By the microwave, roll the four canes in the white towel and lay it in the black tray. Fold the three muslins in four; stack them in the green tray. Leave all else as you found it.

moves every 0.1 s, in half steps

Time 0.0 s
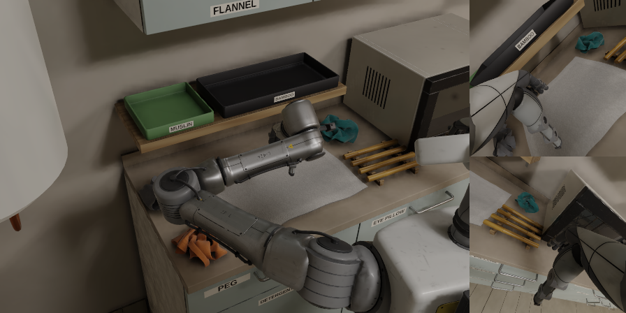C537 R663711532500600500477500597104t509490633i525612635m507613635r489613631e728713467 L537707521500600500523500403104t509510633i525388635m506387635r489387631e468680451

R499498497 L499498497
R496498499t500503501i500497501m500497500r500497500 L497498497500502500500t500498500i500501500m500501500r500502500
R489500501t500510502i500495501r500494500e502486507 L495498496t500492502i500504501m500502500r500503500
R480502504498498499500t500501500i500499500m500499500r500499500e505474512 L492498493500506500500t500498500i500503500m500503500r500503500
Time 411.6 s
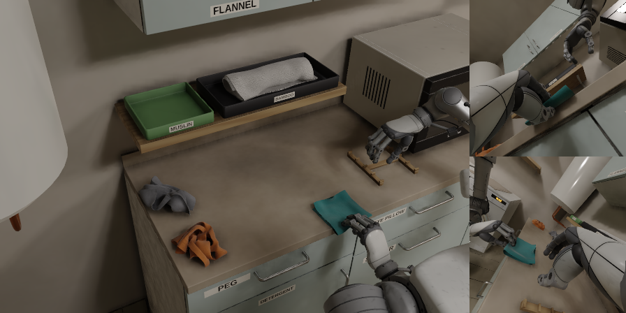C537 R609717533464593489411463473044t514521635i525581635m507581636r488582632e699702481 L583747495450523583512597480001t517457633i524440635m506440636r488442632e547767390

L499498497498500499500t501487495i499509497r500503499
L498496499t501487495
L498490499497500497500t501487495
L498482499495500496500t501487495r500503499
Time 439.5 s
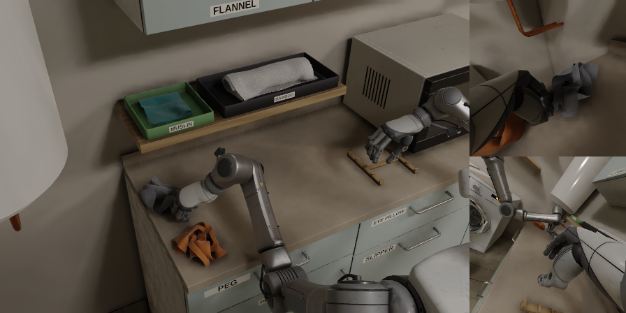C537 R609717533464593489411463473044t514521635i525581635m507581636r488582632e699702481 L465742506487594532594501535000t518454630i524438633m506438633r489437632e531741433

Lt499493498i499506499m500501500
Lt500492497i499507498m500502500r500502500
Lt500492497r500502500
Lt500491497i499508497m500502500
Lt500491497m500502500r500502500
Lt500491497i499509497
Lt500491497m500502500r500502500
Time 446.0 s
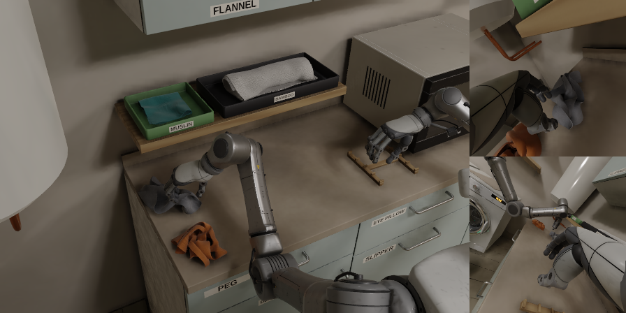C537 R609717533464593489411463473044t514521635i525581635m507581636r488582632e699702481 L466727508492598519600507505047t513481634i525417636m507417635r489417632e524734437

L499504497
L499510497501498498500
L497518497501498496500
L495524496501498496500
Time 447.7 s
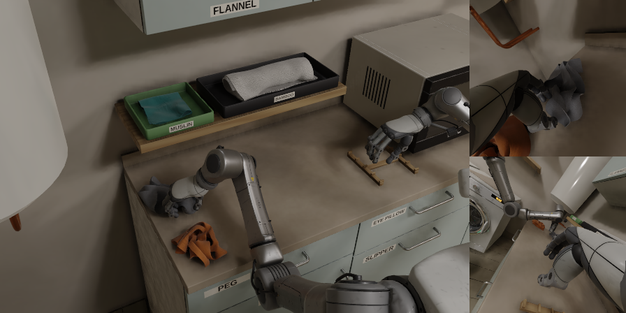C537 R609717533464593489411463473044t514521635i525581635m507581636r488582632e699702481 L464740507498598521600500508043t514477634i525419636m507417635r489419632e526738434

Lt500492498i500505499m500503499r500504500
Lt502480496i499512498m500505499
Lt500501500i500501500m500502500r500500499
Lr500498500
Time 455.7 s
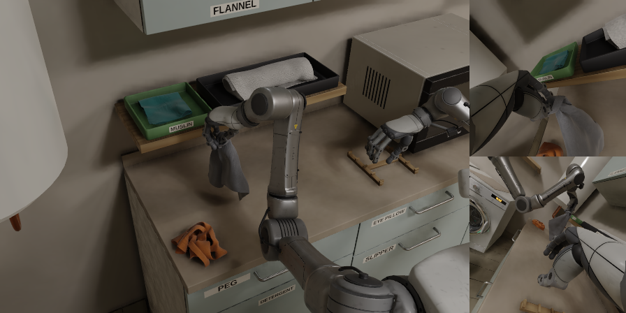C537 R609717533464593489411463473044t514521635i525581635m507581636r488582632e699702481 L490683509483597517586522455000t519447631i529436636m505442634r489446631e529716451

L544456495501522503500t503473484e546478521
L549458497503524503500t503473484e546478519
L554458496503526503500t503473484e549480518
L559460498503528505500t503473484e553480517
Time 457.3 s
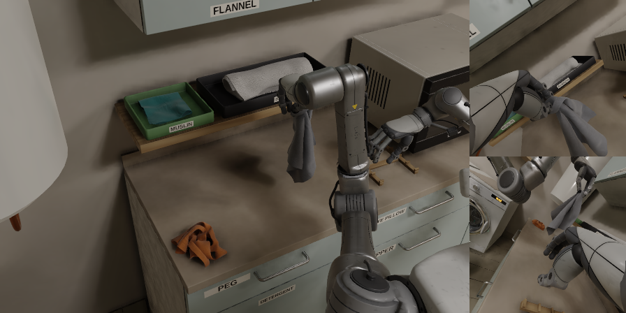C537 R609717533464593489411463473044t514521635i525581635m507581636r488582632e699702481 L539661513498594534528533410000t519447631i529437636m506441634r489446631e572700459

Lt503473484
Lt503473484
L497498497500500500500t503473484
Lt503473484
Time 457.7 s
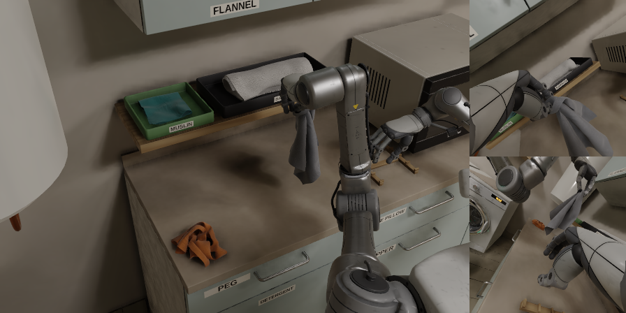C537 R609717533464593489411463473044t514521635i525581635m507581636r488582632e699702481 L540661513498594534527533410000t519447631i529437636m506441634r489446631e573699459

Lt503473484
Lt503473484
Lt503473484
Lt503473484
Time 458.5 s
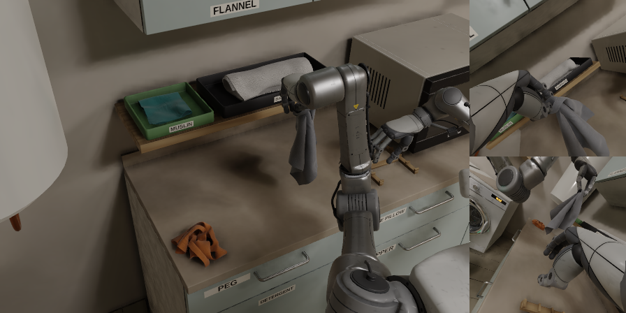C537 R609717533464593489411463473044t514521635i525581635m507581636r488582632e699702481 L540661513498594534527533410000t519447631i529437636m506441634r489446631e573699459

Lt503473484
Lt503473484
Lt503473484
Lt503473484
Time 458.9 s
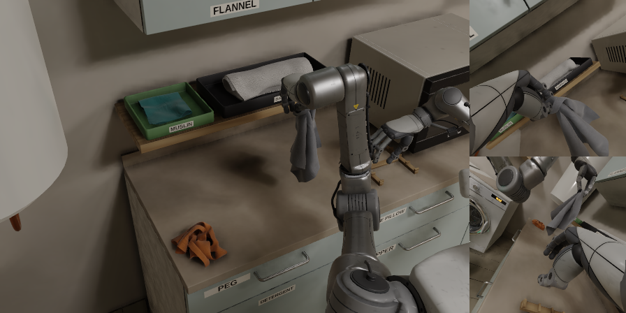C537 R609717533464593489411463473044t514521635i525581635m507581636r488582632e699702481 L540661513498594534527533410000t519447631i529437636m506441634r489446631e573699459

Lt503473484
Lt503473484
Lt503473484
Lt503473484
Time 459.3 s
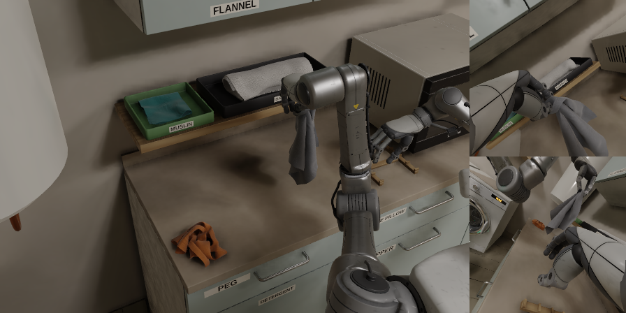C537 R609717533464593489411463473044t514521635i525581635m507581636r488582632e699702481 L540661513498594534527533410000t519447631i529437636m506441634r489446631e573699459

Lt503473484
Lt503473484
Lt503473484
Lt503473484
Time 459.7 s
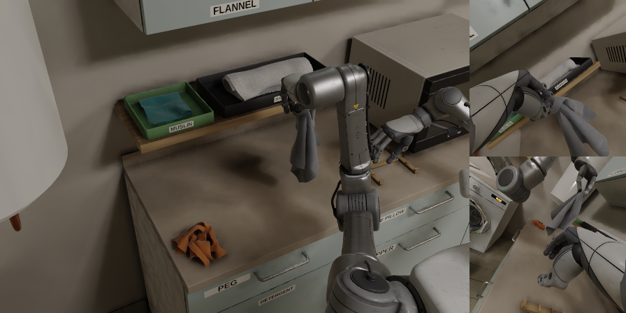C537 R609717533464593489411463473044t514521635i525581635m507581636r488582632e699702481 L540661513498594534527533410000t519447631i529437636m506441634r489446631e573699459

Lt503473484
Lt503473484
Lt503473484
Lt503473484
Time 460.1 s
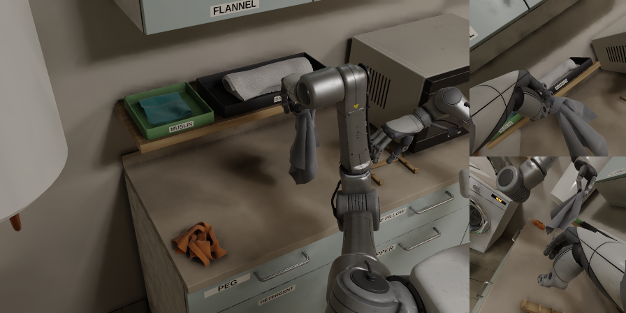C537 R609717533464593489411463473044t514521635i525581635m507581636r488582632e699702481 L540661513498594534527533410000t519447631i529437636m506441634r489446631e573699459

Lt503473484
Lt503473484
Lt503473484
Lt503473484
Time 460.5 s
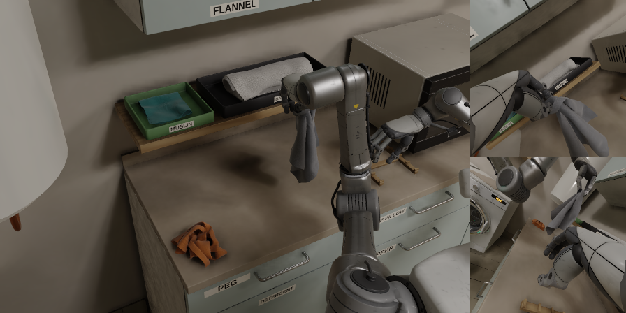C537 R609717533464593489411463473044t514521635i525581635m507581636r488582632e699702481 L540661513498594534527533410000t519447631i529437636m506441634r489446631e573699459

Lt503473484
Lt503473484
Lt503473484
Lt503473484
Lt503473484
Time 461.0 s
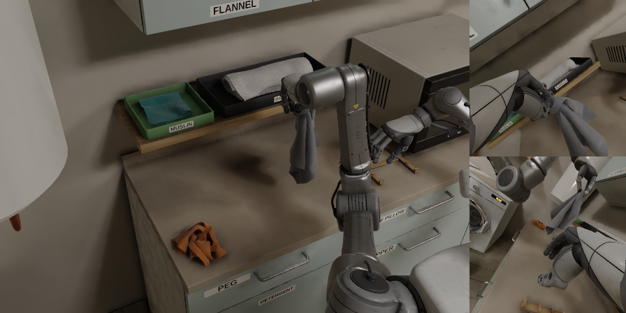C537 R609717533464593489411463473044t514521635i525581635m507581636r488582632e699702481 L540661513498594534527533410000t519447631i529437636m506441634r489446631e573699459

Lt503473484
Lt503473484
Lt503473484
Lt503473484
Rt500501500r500499500 Lt503473484
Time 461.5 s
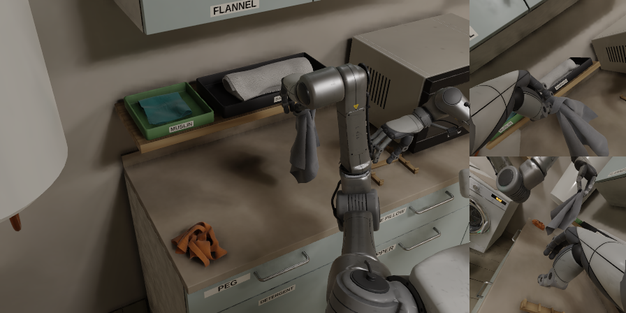C537 R609717533464593489411463473044t514521635i525581635m507581636r488582632e699702481 L540661513498594534527533410000t519447631i529437636m506441634r489446631e573699459

R497496497500502500500 Lt503473484
R497494497499504497500i500499500m500499500 Lt503473484
R494492498495508496500 Lt503473484
R490488497491512495500r500499500 Lt503473484
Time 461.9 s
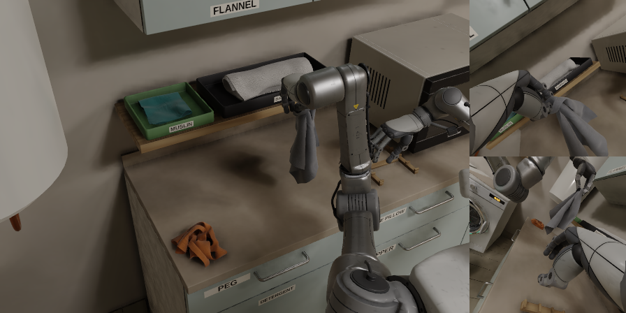C537 R609716533465593489410464476043t514521635i525580635m507580636r488581632e699702481 L540661513498594534527533410000t519447631i529437636m506441634r489446631e573699459

R488486498489516494500 Lt503473484
R486482498488520492500t500501500i500499500m500499500 Lt503473484
R484480499483522493500 Lt503473484
R482478498481524494500r500499500 Lt503473484
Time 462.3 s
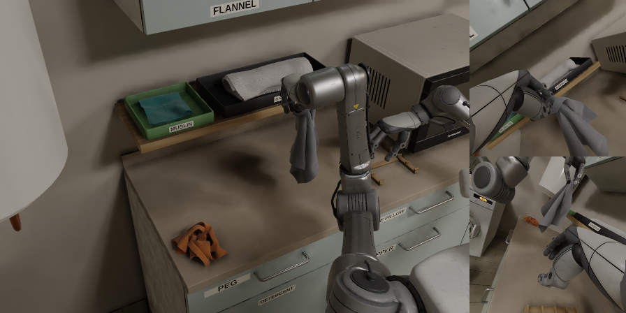C537 R606713533468594484406467492041t514522635i525579635m507579636r488580632e699700482 L540661513498594534527533410000t519447631i529437636m506441634r489446631e573699459

R479476500481528494500 Lt503473484
R479476500479530493500t500501500i500499500m500499500 Lt503473484
R479476500478530497500 Lt503473484
R480476498477528499500t500501500i501500500r500499500 Lt503473484
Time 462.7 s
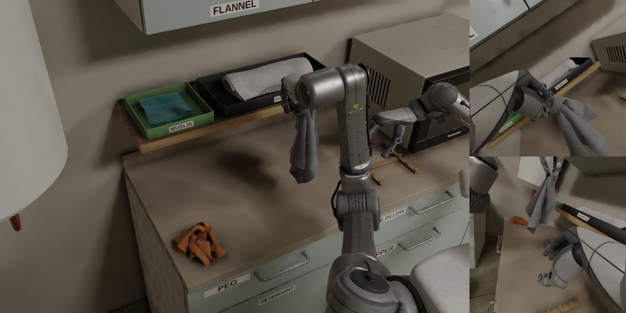C537 R603709533469592477405471514040t514522635i525579635m507579635r488579632e699697483 L540661513498594534527533410000t519447631i529437636m506441634r489446631e573699459

R480478498477528499500i500499500 Lt503473484
R477478499479526500500t500501500m500499500 Lt503473484
R477478499479524502500 Lt503473484
R477480499480524504500r500499500 Lt503473484
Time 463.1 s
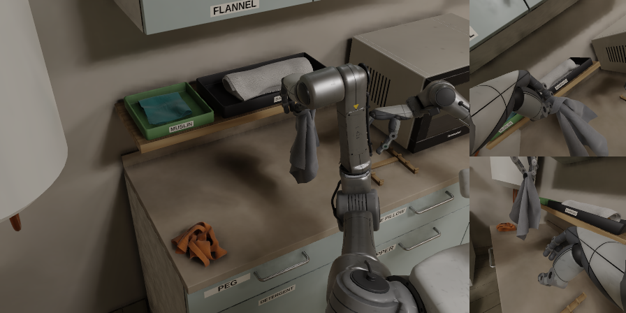C537 R598704533463587468411476539038t514523635i525577635m507577635r488579632e699695483 L540661513498594534527533410000t519447631i529437636m506441634r489446631e573699459

R475478498480524504500t500501500 Lt503473484
R473478498479524506500i500499500m500499500 Lt503473484
R470476497479524508500 Lt503473484
R467476498478524510500t500501500r500499500e492496504 Lt503473484
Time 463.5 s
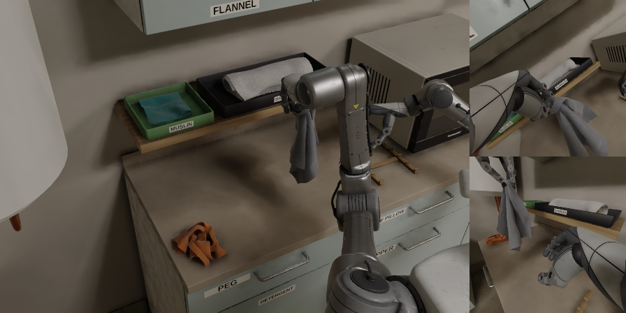C537 R592700533454580462420481557037t514524635i525577635m507577635r488578632e698695484 L540661513498594534527533410000t519447631i529437636m506441634r489446631e573699459

R467474498478524510500 Lt503473484
R467476498479524512500i500499500 Lt503473484
R466478495479524512500 Lt503473484
R466480495481524513500t500501500m500499500r500499500 Lt503473484
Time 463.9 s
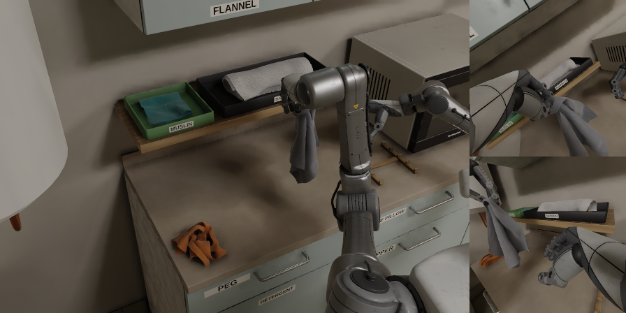C537 R585694533441569459433485572035t514525635i525576635m507576635r488577632e698695484 L540661513498594534527533410000t519447631i529437636m506441634r489446631e573699459

R464482495481524513500 Lt503473484
R464486493483526513500 Lt503473484
R466490493485526514500 Lt503473484
R469494492487524515500 Lt503473484
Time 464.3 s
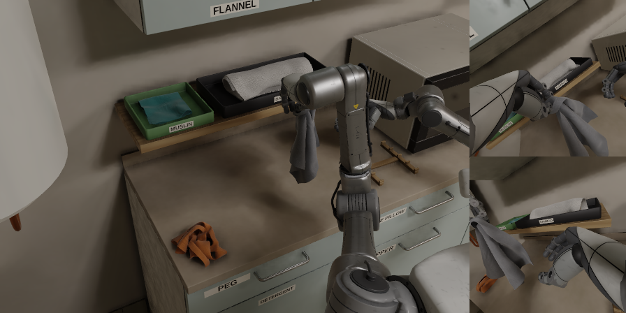C537 R577691532428558463448490585034t514525635i525576635m507575635r488576632e696698484 L540661513498594534527533410000t519447631i529437636m506441634r489446631e573699459

R470500490489524515500 Lt503473484
R470504490489526515500 Lt503473484
R470510488489526513500 Lt503473484
R469514486491526514500 Lt503473484
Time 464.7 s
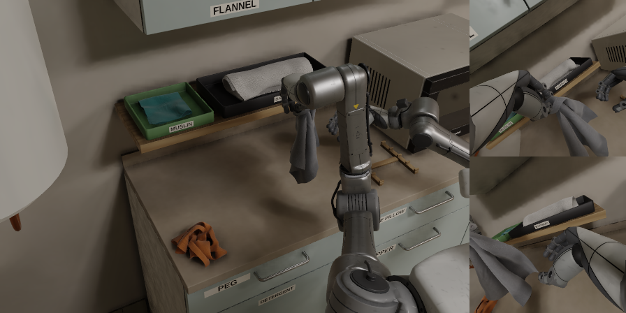C537 R572691531418549471463492593034t514525635i525576635m507575635r488576632e692708481 L540661513498594534527533410000t519447631i529437636m506441634r489446631e573699459

R470516488494522513500 Lt503473484
R472516489495518509500 Lt503473484
R473514491498510506500 Lt503473484
R473512491 Lt503473484
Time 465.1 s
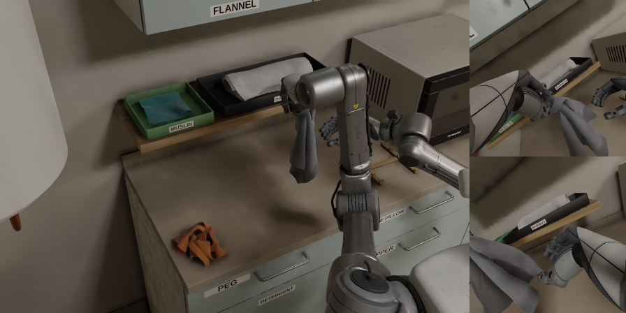C537 R565695530411541482478494597034t514525635i525576635m507575635r488576632e685719478 L540661513498594534527533410000t519447631i529437636m506441634r489446631e573699459

R473510491 Lt503473484
R475510492 Lt503473484
R477508495 Lt503473484
R477508493 Lt503473484
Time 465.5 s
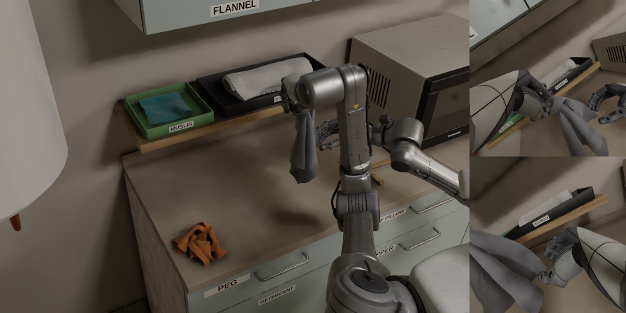C537 R560697529411541482478494597034t514525635i525576635m507575635r488576632e680722477 L540661513498594534527533410000t519447631i529437636m506441634r489446631e573699459

R483506495 Lt503473484
R487504494 Lt503473484
R493500496 Lt503473484
Lt503473484
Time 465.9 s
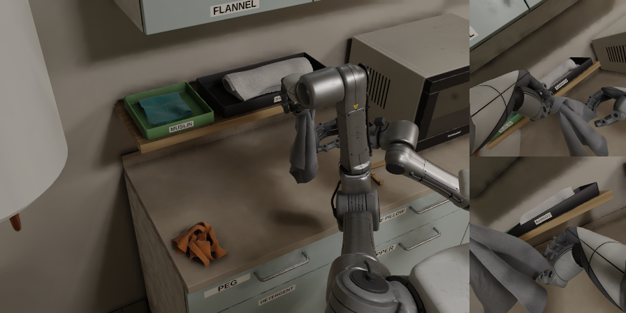C537 R557698528411541482478494597034t514525635i525576635m507575635r488576632e678723477 L540661513498594534527533410000t519447631i529437636m506441634r489446631e573699459

Lt503473484
Lt503473484
Rt500502500r500499500 Lt503473484
R499500497t501505500i500497500m500496500r500496500 Lt503473484
R497500497t501506500i500496500m500495500r500494500 Lt503473484
Rt501506500i500496500m500495500r500494500 Lt503473484
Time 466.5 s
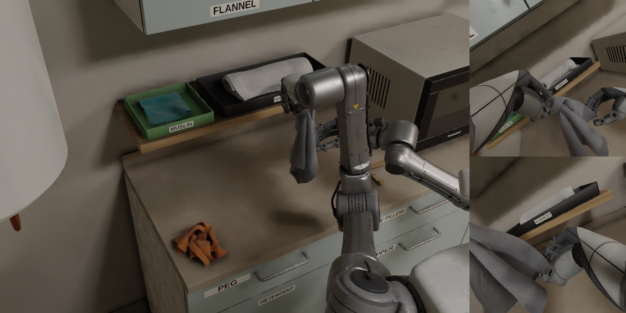C537 R557699528411541482478494597027t515529635i525573635m507572635r488572632e678723477 L540661513498594534527533410000t519447631i529437636m506441634r489446631e573699459

R497498497t501505500i500496500m500495500r500494500 Lt503473484
Rt501505500i500496500m500495500r500494500 Lt503473484
Rt501505500i500495500m500495500r500494500 Lt503473484
Rt501505500i500495500m500495500r500494500 Lt503473484
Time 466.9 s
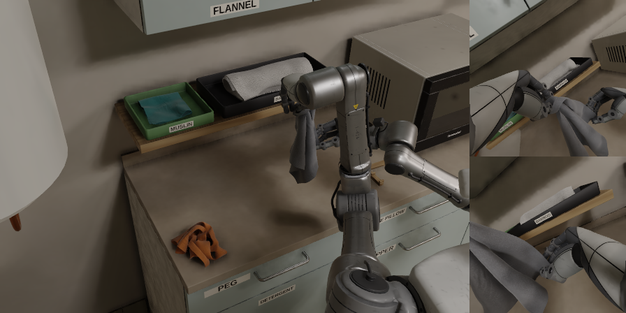C537 R557699528411541482478494597014t516536635i525567635m507566635r488564632e677723477 L540661513498594534527533410000t519447631i529437636m506441634r489446631e573699459

Rt501505500i500495500m500495500r500494500 Lt503473484
Rt501505500i500495500m500495500r500494500 Lt503473484
Rt501505500i500495500m500494500r500494500 Lt503473484
Rt501505500i500495500m500494500 Lt503473484
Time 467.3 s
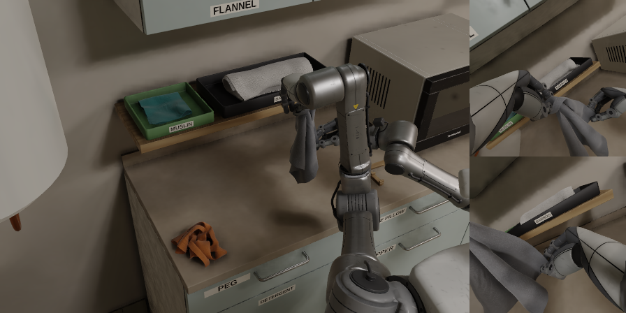C537 R557699528411541482478494597004t517542635i525562635m507560636r488558632e677723477 L540661513498594534527533410000t519447631i529437636m506441634r489446631e573699459

Rt501505500i500495500m500495500 Lt503473484
Rt501505500i500495500m500494500r500497499 Lt503473484
Rt501506500i500494500m500494500r500496500 Lt503473484
Ri500493499m500494499 Lt503473484
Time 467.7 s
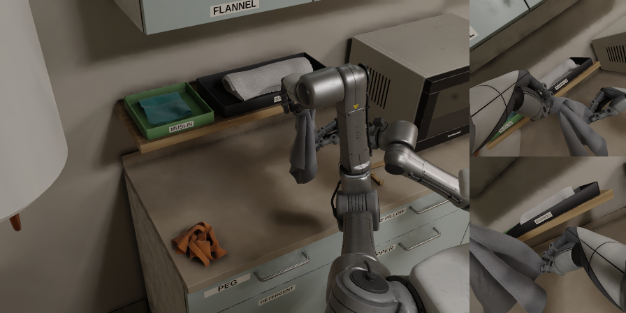C537 R557699528411541482478494597000t517543636i525558637m507556638r488553632e677723477 L540661513498594534527533410000t519447631i529437636m506441634r489446631e573699459

Rt501506498i500495499m499496498 Lt503473484
Rt503524492i497488495m499490495 Lt503473484
Rt505539483i495480491m498486492 Lt503473484
Rt507548475i493476488m498484491 Lt503473484
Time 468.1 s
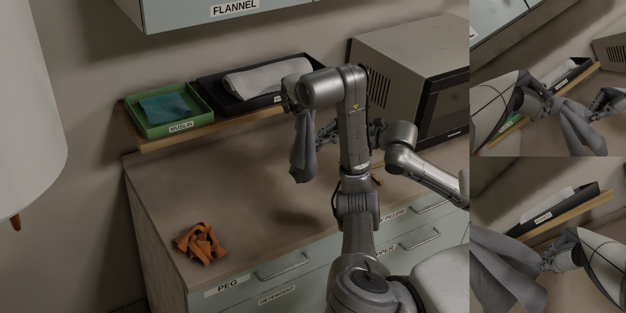C537 R557699528411541482478494597000t518546636i524557636m504552636r488552632e677723477 L540661513498594534527533410000t519447631i529437636m506441634r489446631e573699459

Rt506545475 Lt503473484
Rt506544476i495474487 Lt503473484
Rt506542477m498486492 Lt503473484
Rt505541477 Lt503473484
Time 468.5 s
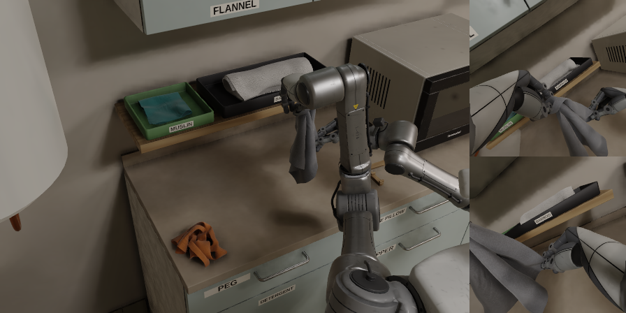C537 R557699528411541482478494597000t518549635i526557637m507554637r488551632e677723477 L540661513498594534527533410000t519447631i529437636m506441634r489446631e573699459

Rt505541477 Lt503473484
Rt505541477 Lt503473484
Rt505541477 Lt503473484
Rt505541477 Lt503473484
Rt505540477 Lt503473484
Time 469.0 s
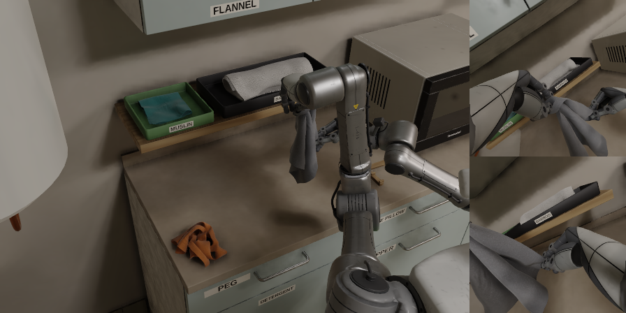C537 R557699528411541482478494597000t518550635i526557637m507550635r488551632e677723477 L540661513498594534527533410000t519447631i529437636m506441634r489446631e573699459

Rt505540477 Lt503473484
Rt505540477 Lt503473484
Rt505540477 Lt503473484
Rt505540477 Lt503473484
Rt505540477 Lt503473484
Rt505540477 Lt503473484
Rt505540477 Lt503473484
R501496498t505540477 L499500497t503473484
R500492500501498496500t505540477 L497502495502500501500t503473484e492514498
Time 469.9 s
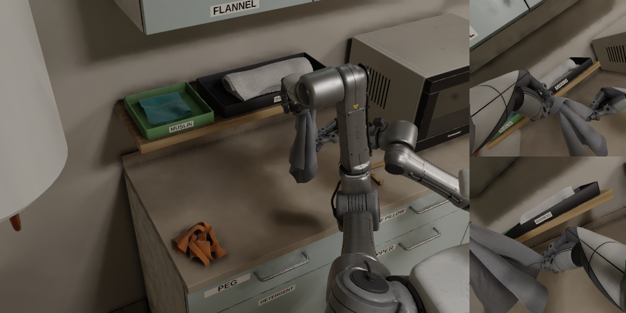C537 R557699528411541482478494597000t518550635i526558637m507550635r488551632e677723477 L540661513498594534527533410000t519447631i529437636m506441634r489446631e573699459

R499486502502494492500t505540477 L494506494506500502500t503473484e485524495
R501478503503488490500t505540477 L490510491510502503500t503473484e482532492
R503470505506484487500t505540477 L490512491511502504500t503473484e482538490
R504464508508480482500t505540477 L489516488515500505500t503473484e484546484
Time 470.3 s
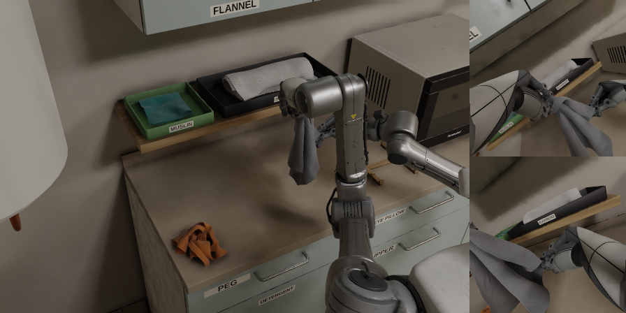C537 R557695529415547476470493595000t518550634i526558637m507550635r488551632e680714481 L538663512496592539526539412000t519447631i529437636m506441634r489446631e570705457

R504460508511478480500t505540477 L489520488515502505500t503473484e485556481
R504454508513476479500t505539478 L488522486518502504500t503473484e482556477
R503454509514476477500t505539478 L488522486518502504500t503473484e483558476
R503452509516476478500t505539478 L489524488515502505500t503473484e484556472
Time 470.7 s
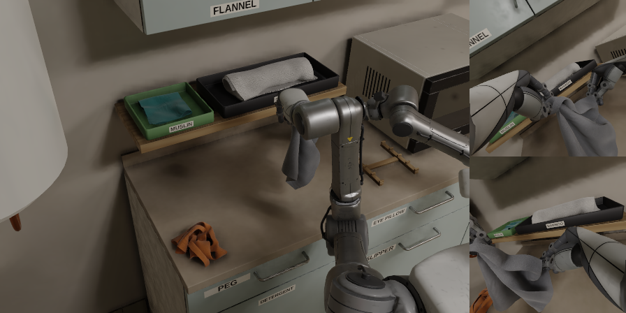C537 R559688531426559469456492589000t519551634i526558637m507551635r488551632e681695488 L536667510494587549524549416000t519447631i529437636m506441634r489446631e567716453

R502456507515476480500t505539478 L493522489515502505500t503473484e482554471
R502460507517476480500t505538478 L495522490513502504500t503473484e482552471
R500462506516478482500t505538478 L497522491511502504500t503473484e481546473
R498464506518480483500t505538478 L498520493508504502500t503473484e483540474
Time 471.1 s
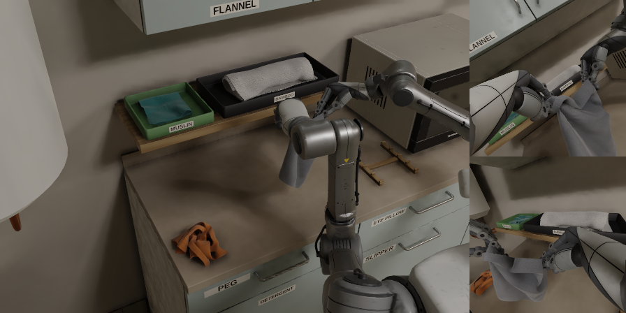C537 R560680533443574464438489578000t519552634i527559637m507551636r488551632e677680491 L535672509491581558521559422000t519447631i529437636m506441634r489446631e564727447

R498466506518480483500t505538478 L502518492508506502500t503473484e481538473
R498466506520480483500t505538478 L504520493508506502500t503473484e481538473
R500468506521480486500t505538478 L506522496508506502500t503473484e479540472
R498468506521480486500t505538478 L506522496507508504500t503473484e478538470
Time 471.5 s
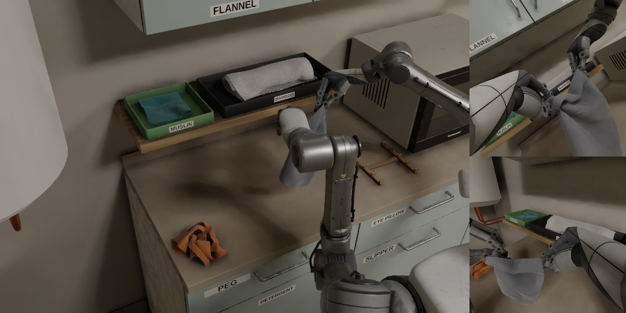C537 R560674535455583467428487568000t519552634i527559637m507551636r488551632e671671492 L536676508491578562517563424000t519447631i529437636m506441634r489446631e560735442

R498468506521480486500t505538478 L508520494507510504500t503473484e478536470
R498468506523480486500t505538478 L508522494505510504500t503473484e478534470
R499470504525480487500t505538478 L510522495505510504500t503473484e474534469
R499472504527480488500t505538478 L510520495505510504500t503473484e474532469
